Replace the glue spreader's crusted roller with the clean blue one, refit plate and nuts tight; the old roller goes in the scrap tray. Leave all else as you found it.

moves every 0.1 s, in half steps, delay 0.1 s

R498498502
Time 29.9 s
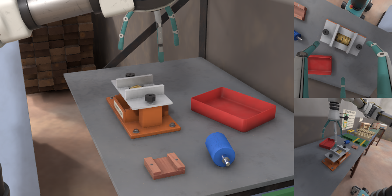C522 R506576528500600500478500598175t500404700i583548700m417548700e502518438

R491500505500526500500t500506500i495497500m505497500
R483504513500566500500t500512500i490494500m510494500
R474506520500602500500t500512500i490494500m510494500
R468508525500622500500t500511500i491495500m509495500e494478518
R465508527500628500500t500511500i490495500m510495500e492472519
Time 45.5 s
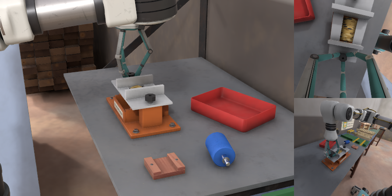C522 R488600541500600500402500478023t500483699i514510699m484509699e503529451

R498492502500342500500
R498492502500342500500t500515495i480488492m522487491e500510500
R498492502500342500500
R496492502500342498500
R496492502500350498500
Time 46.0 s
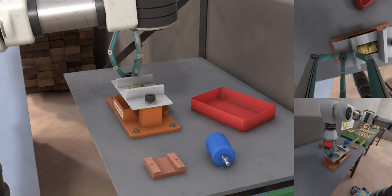C522 R488600541500600500476500403023t500482699i514509699m484509700e503531451

R498492502500390500500
R498492500500438500500m523487491
hold
hold
hold
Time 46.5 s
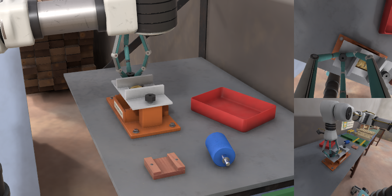C522 R488600541500600500524500403023t500482699i514509699m484509700e503533451

hold
Rt500508498i490494497m512494496
R496492502500504500500t500499500i500500501m501500500
R496492502500516500500i501500500m499500500
R498494502500536500500t500499500i501501500m499501500e500492498
R498496502500576500500t500499500i501501499m498501500
R498500500500614500500t500497499i501502499m498501499
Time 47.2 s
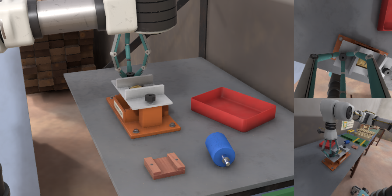C522 R489599541500600500506500400028t500480699i517510700m482511700e503532451

R496500500500642500500i503502499m497501499e500488498
R496500500500652500500t500498500i502501500
R498500502500656500500i502501500m498501500
R498500502500658500500t500499501i502501500e498484500
R498500502500658500500
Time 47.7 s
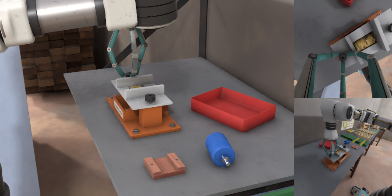C522 R488599541500600500418500443034t500476699i520512699m479512699e503529451

R498498502500660500500
R496498502500658500500e498484500
R498500502500658502500
R498500502500658502500e498482498
R498500502500660502500
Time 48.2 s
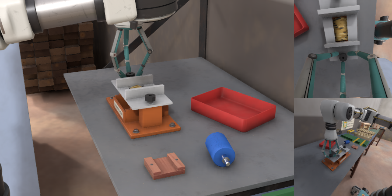C522 R488600541500600500413500549036t500476699i521513699m479512699e503526451

R498498502500660500500
R498498500498660500500e496478500
R498498500498658500500
R498498502500658500500
R498498502500658500500e496478498
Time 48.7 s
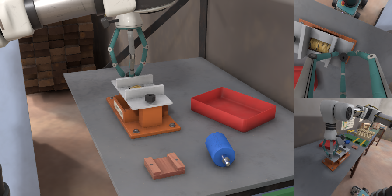C522 R488600541500600500506500600036t500476699i521513699m479512699e502521451

R498500502500658500500
R498498502500658500500e494472499
R498498502500660500500
R498498500500660500500e492468501
R498498500500660500500
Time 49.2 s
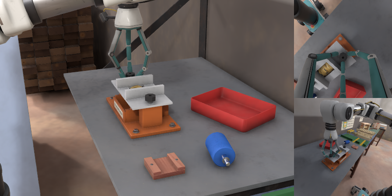C522 R488600541500600500592500539036t500476699i521513699m479512699e501516451

R498498500500658500500
R496500502500658500500e492472501
R498500500500658500500
R498500502500650500500
R498498502500610500500m498501500e492476503
